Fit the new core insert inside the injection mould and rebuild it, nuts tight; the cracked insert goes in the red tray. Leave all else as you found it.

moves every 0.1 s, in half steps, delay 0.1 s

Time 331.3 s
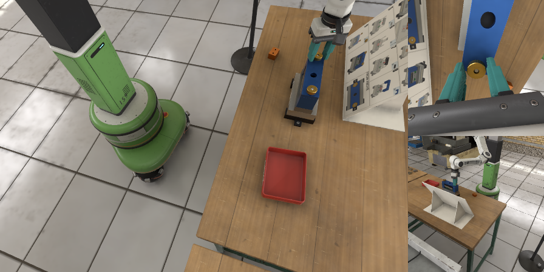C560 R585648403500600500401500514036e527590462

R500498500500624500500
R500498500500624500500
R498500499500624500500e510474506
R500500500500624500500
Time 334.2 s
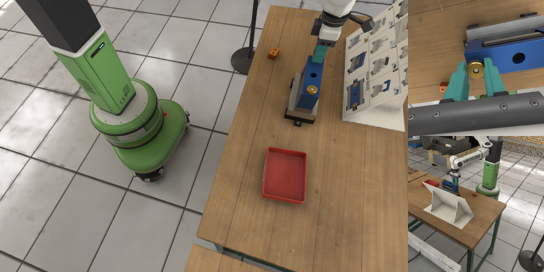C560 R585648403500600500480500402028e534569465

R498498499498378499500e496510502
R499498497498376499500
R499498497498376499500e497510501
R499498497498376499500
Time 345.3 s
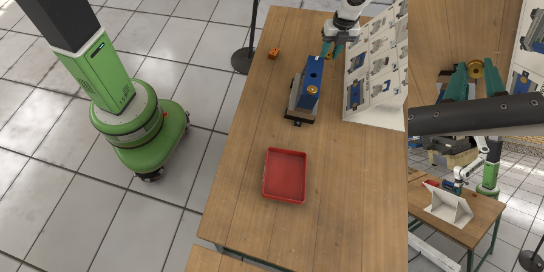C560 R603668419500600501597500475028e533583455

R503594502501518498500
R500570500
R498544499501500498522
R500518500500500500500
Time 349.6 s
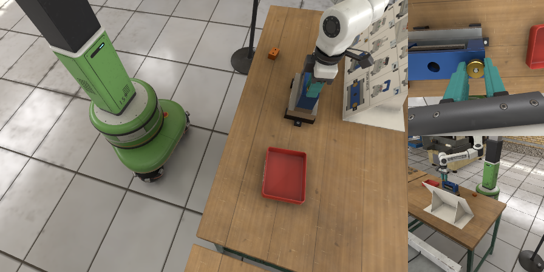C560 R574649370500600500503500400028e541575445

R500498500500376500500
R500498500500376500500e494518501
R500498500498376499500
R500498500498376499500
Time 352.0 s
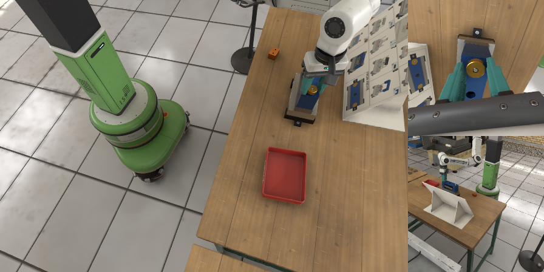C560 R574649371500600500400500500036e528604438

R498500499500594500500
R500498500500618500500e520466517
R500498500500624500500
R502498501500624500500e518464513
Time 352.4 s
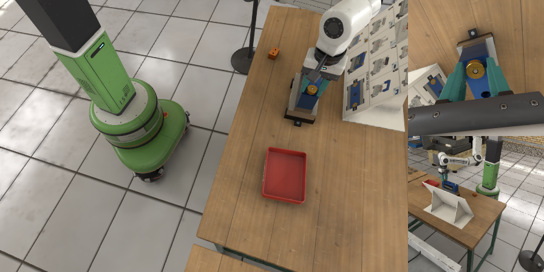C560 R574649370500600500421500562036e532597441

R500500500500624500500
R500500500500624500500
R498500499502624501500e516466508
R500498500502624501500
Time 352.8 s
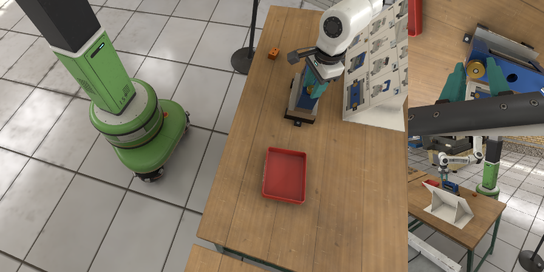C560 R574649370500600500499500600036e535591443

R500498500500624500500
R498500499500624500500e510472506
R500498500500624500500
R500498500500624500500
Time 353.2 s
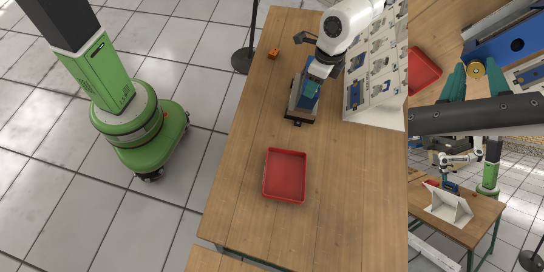C560 R574649370500600500577500564036e537585444

R499500502500624500500e511476502
R500500500500624500500
R500500500500624500500
R498498499500624500500e509474501
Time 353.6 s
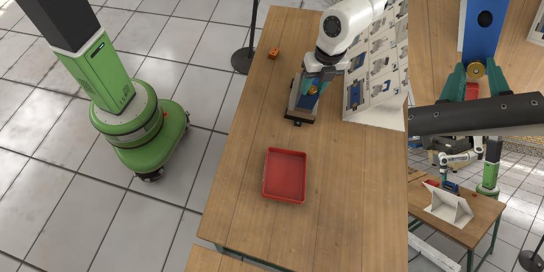C560 R574649370500600500598500480036e539580445

R500498500501624498500
R500498500501624498500
R498500499500624500500e507480500
R500498500500624500500
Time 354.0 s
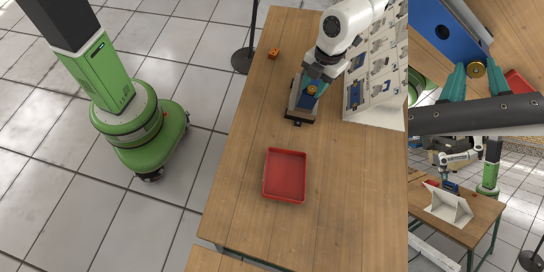C560 R574649370500600500546500411036e541575445

R499500502500624500500
R500500500500624500500e506482499
R500500500502616501464
R500498500500574500500
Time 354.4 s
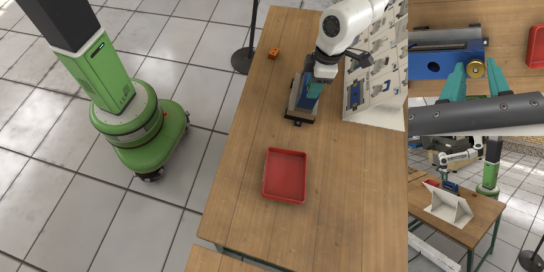C560 R574649370500600500460500408036e542572444

R499498502500530500500
hold
hold
hold
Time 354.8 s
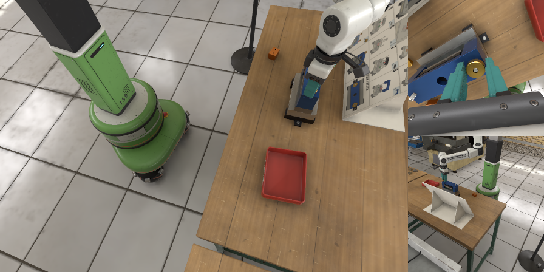C560 R574649370500600500440500420029e542571444

hold
hold
R500500500500450500500
R500500500500400500500e496510502
R500500500500378500500
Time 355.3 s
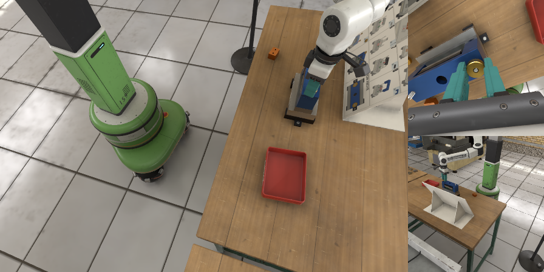C560 R574648370500600500460500408028e542573444

R500500500500376500500
R500500500500376500500e494516501
R500500500498376499500
R500500500498376499500
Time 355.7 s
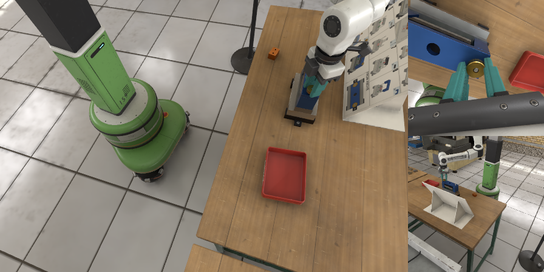C560 R574648370500600500546500411028e540576445

R500500500498376499500e493522500
R500500500498376499500
R500500500498376499500e492520502
R499500502498376499500
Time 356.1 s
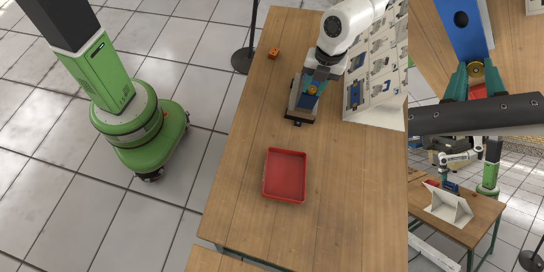C560 R574648370500600500598500480028e539580444

R499500502498376499500
R499500502500374500500e491524499
R499500502500374500500
R497500501500376500500
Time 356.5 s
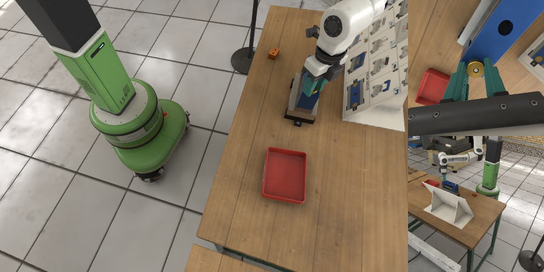C560 R574648370500600500577500564028e537586444

R497500501500376500500e487528494
R497500501500376500500
R497500501500376500500
R497500501500376500500e485530493
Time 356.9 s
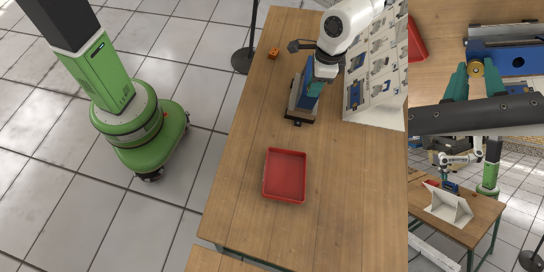C560 R574648370500600500498500600028e534592443

R497500501500376500500
R498500499498376499500e485530490
R498500499498376499500
R498500499498376499500
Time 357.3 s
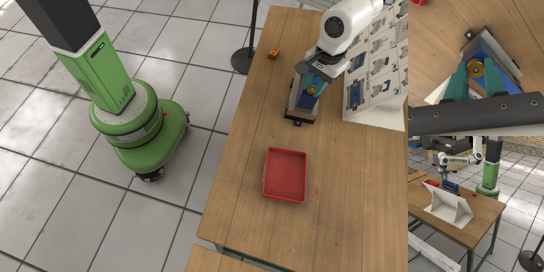C560 R574648370500600501421500561028e531598440

R498500499498384499510e481532488
R498500499498426499508
R498500499498472499500
hold
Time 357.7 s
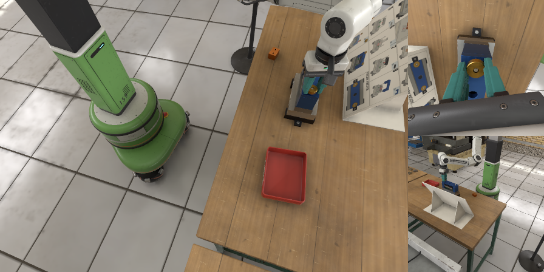C560 R574648370500600501400500500028e529602438

R498500499498500499500
hold
R500498500500508500500
R500498500500550500500
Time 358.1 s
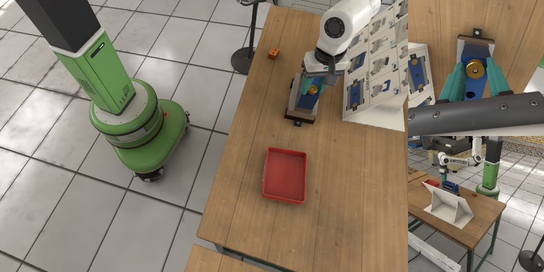C560 R574648370500600500400500500036e529602439

R500500500500596500500e515474514
R500500500500618500500
R500498500500622500500e518464516
R500498500500624500500
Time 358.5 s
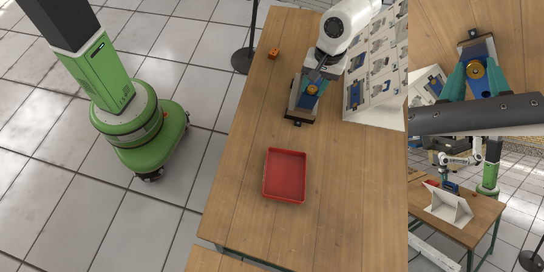C560 R574648370500600500421500562036e532597441

R502498501500624500500
R500500500500624500500e515468510
R498500499502624501500
R500498500502624501500
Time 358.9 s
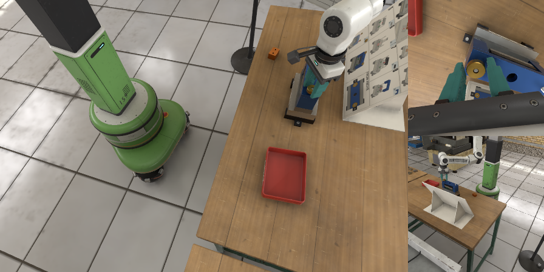C560 R574648370500600500499500600036e535590443

R500498500500624500500e513470506
R499500502500624500500
R499498502500624500500
R498498499500624500500e512472503
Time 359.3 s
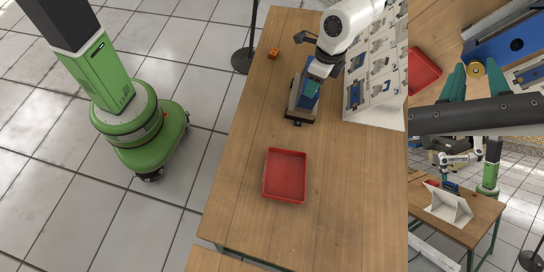C560 R574648370500600500577500564036e537585444

R500500500500624500500
R500500500500624500500
R500498500500624500500e509476501
R500498500500624500500
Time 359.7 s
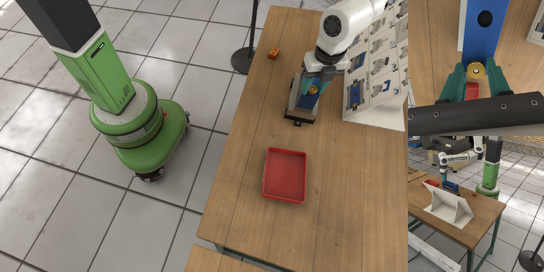C560 R574648370500600500598500480036e539579445

R500500500500624500500
R498500499500624500500e508476498
R498498499501624498500
R500498500501624498500
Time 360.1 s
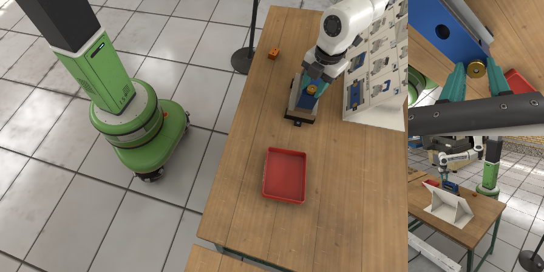C560 R574648370500600500546500411036e541574445

R500500500500624500500
R502500501500624500500e506482499
R499500502500616500464
R500498500500574500500
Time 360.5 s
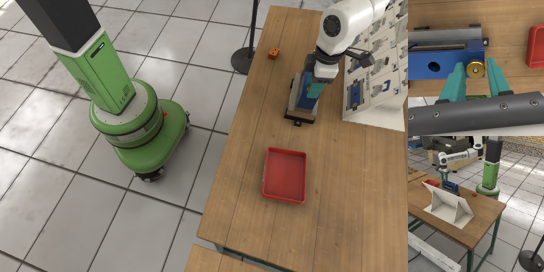C560 R574648370500600500460500408036e542571444

R500498500500530500500
hold
hold
hold
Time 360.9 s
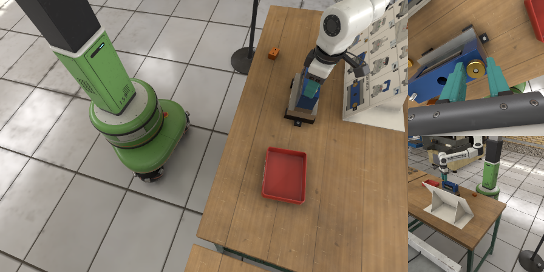C560 R574648370500600500440500420029e542571444

hold
hold
R497500501500450500500
R497500501500400500500e497510501
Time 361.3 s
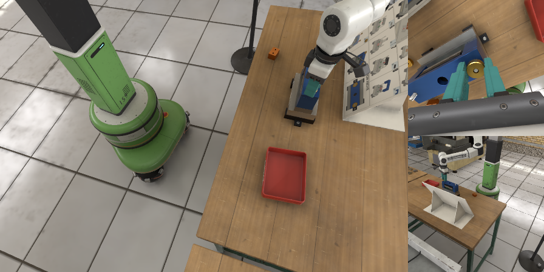C560 R574648370500600500451500413028e542572445

R497500501500378500500
R498500499499376502500e496516500
R498500499499374502500
R498500499500374500500
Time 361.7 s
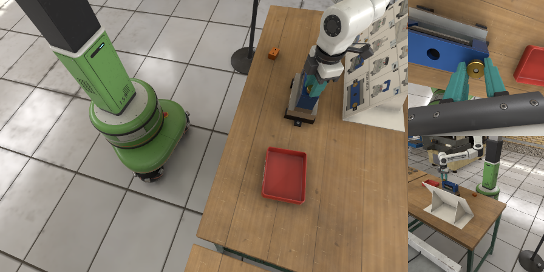C560 R574648370500600500536500407028e541575444

R498500499498376499500e493518503
R498500499498376499500
R498500499498376499500
R498500499498376499500e492522502
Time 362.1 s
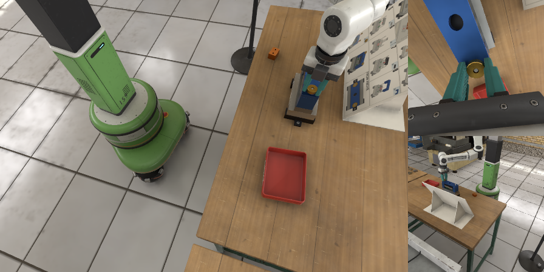C560 R574648370500600501595500469028e539579444

R498500499498376499500
R498500499498374499500
R498500499498374499500e490524501
R498500499498376499500
